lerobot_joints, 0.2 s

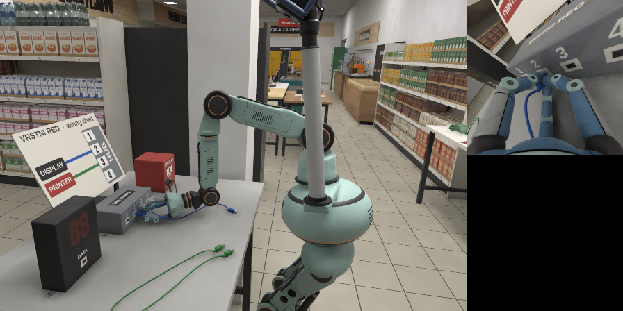R joints -28 60 114 -16 -80 155, 493 365 42, 71 68 -16, 14 -37 -92, 3, tips 0 -13 146, 3 2 143, -8 10 147. Torso joints 274. Base. Camera -285 1218 599, 42 -86 -29, -90 -44 2
{"j1.pos": -27.6, "j2.pos": 60.2, "j3.pos": 113.7, "j4.pos": -15.9, "j5.pos": -80.4, "j6.pos": 155.0, "grip.pos": 2, "thumb_x.pos": 0.0, "thumb_y.pos": -12.6, "thumb_z.pos": 146.4, "index_x.pos": 2.8, "index_y.pos": 2.5, "index_z.pos": 143.2, "middle_x.pos": -8.4, "middle_y.pos": 9.6, "middle_z.pos": 146.6, "t1.pos": 274.1, "forward.pos": 0.0, "left.pos": 0.0, "turn_left.pos": 0.0}

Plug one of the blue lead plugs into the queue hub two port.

{"j1.pos": -28.5, "j2.pos": 59.5, "j3.pos": 114.4, "j4.pos": -13.7, "j5.pos": -79.4, "j6.pos": 153.8, "grip.pos": 5, "thumb_x.pos": 0.0, "thumb_y.pos": -15.6, "thumb_z.pos": 146.4, "index_x.pos": 12.8, "index_y.pos": 7.5, "index_z.pos": 146.2, "middle_x.pos": -12.4, "middle_y.pos": 7.6, "middle_z.pos": 145.6, "t1.pos": 274.1, "forward.pos": -0.1, "left.pos": 0.1, "turn_left.pos": 0.0}
